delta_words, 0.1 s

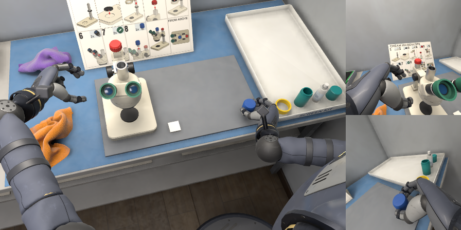R 273 817 528, -43 57 70, 85 0 53, 36, tips 15 19 124, 24 69 125, 6 70 125, -10 40 61, -21 40 55. L -233 636 470, 57 75 34, 25 24 -94, 56, tips 15 -11 124, 24 -82 126, 6 -83 126, -10 -40 66, -21 -39 60. Base. Camera 1671, 2 86 52, 100 -2 0

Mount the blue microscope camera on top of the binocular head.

R left 1 up 18 tipaway 0 close 14t502521495i499489497m500488496r500500498l500499499 L right 0 open 1t500501500i500499500m501500500r500500500l500499499 B500500500
